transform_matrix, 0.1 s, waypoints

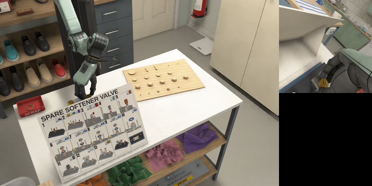R 608 341 153, 0 1 -100, 87 -50 -1, 19, tips 18 36 148, 31 74 150, 8 75 149, -14 51 67. Base. Camera 1536 791 1042, -73 -16 -66, -20 98 -1
matrix: 0.499 0.866 0.000 0.608 0.866 -0.499 0.014 0.341 0.012 -0.007 -1.000 0.153; gripper: 0.019; thumb: 0.018 0.036 0.148; index: 0.031 0.074 0.150; middle: 0.008 0.075 0.149; ring: -0.014 0.051 0.067
base: 0.000 0.000 0.000

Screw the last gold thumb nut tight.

matrix: 0.603 0.798 -0.001 0.608 0.798 -0.603 0.002 0.341 0.001 -0.002 -1.000 0.153; gripper: 0.005; thumb: 0.020 0.043 0.146; index: 0.031 0.071 0.148; middle: 0.008 0.072 0.148; ring: -0.014 0.050 0.068
